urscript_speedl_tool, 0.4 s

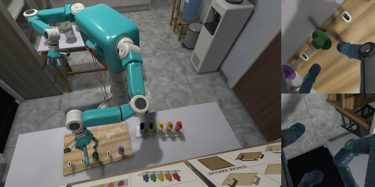R -576 739 737, -17 90 -39, -68 -39 -62, 57, tips 0 -50 123, 19 0 91, 0 20 123, -19 0 91. L -262 789 210, 7 96 -28, -97 0 -25, 38, tips 0 26 123, 96 0 109, 0 -26 123, -96 0 108. Base. Camera 1732, 0 82 57, 100 0 0

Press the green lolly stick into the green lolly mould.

speedl(in_tool([0.000, 0.000, 0.000, 0.00, 0.00, 0.00]), a=5) # right
rq_move(140) # right
set_thumb([0.000, 0.000, 0.000]) # right
set_index([0.000, 0.000, 0.000]) # right
set_middle([0.000, 0.000, 0.000]) # right
set_ring([0.000, 0.000, 0.000]) # right
speedl(in_tool([0.004, -0.005, 0.008, 0.00, 0.00, 0.00]), a=5) # left
rq_move(182) # left
set_thumb([0.000, -0.005, 0.002]) # left
set_index([0.000, 0.000, 0.000]) # left
set_middle([0.000, 0.007, 0.000]) # left
set_ring([0.000, 0.000, 0.000]) # left
set_base([0.000, 0.000, 0.000])
